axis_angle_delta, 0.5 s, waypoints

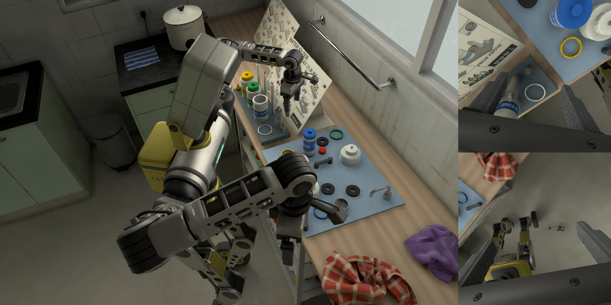R 368 -269 479, 0 0 -100, 0 -100 0, 110. L 264 463 218, 0 1 -100, -35 -94 -1, 72. Base. Camera 412 -639 1158, -26 63 -74, 96 26 -12

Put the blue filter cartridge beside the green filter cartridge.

right position: 0.0 0.0 0.0
left position: 8.3 -7.3 -4.6; rotation: -0.56 -0.82 0.11 0.2
base: 0.0 0.0 0.0
